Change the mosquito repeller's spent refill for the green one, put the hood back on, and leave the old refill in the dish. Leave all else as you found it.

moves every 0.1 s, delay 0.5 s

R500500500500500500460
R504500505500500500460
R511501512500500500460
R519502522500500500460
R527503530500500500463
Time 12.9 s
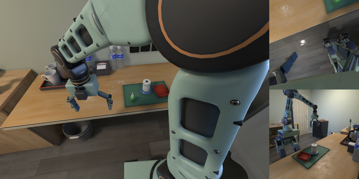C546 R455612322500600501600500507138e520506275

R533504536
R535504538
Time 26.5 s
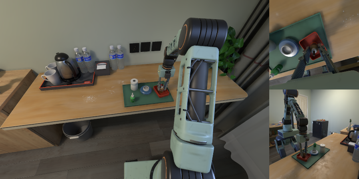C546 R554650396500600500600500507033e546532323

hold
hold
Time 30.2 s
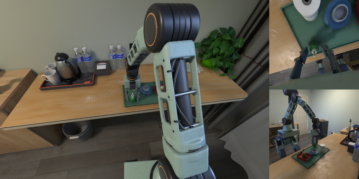C546 R499652374500600500600500507056e521524313

hold
hold
R501498500
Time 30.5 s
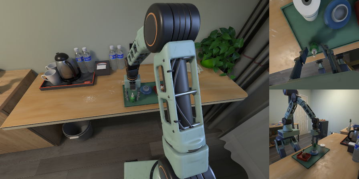C546 R499652374500600500600500507053e521524313

R502490502
R505481505
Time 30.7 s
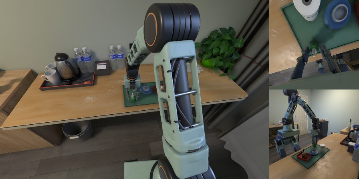C546 R499652374500600500600500507033e521524313

R515476515
R526476525
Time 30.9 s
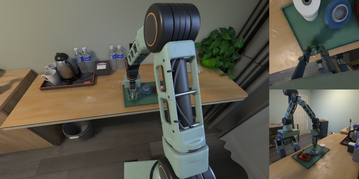C546 R499652374500600500600500507033e521524313

R534480533
R536486535
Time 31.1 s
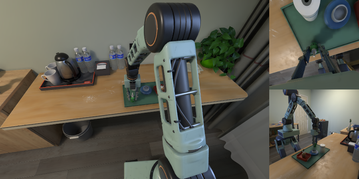C546 R499650374500600500600500507033e522523312

R535492534
R532496532
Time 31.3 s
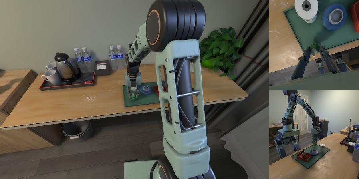C546 R502645377500600500600500507033e524522311

R524501524
R516504516
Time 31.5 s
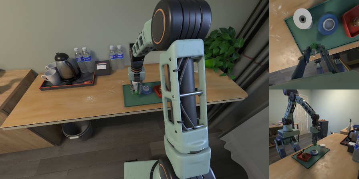C546 R509640384500600500600500507033e527523313

R508503508
hold
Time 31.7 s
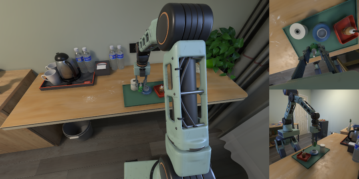C546 R517638391500600500600500507033e530525317

hold
hold
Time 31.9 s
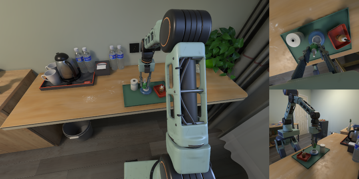C546 R522638397499600499600501507033e532528320

R500507499
R501514499
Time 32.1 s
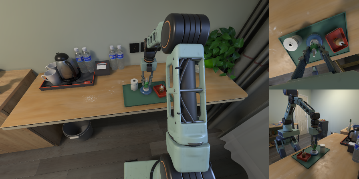C546 R525639399500600499600500507033e533530322

R501514500
R500511500
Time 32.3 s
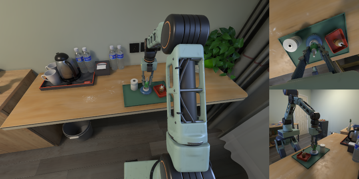C546 R525639399500600500600500507033e533530322

R500509500
R500509500
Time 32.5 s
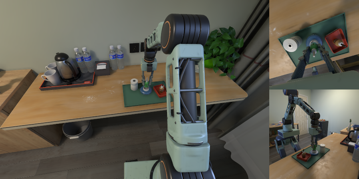C546 R525640399500600500600500507033e533530322

R500506500
hold
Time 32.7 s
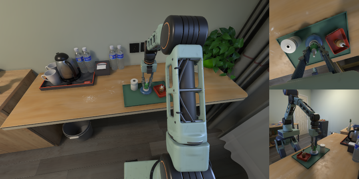C546 R525644399500600500600500507033e533531323

hold
R500500500500500500523
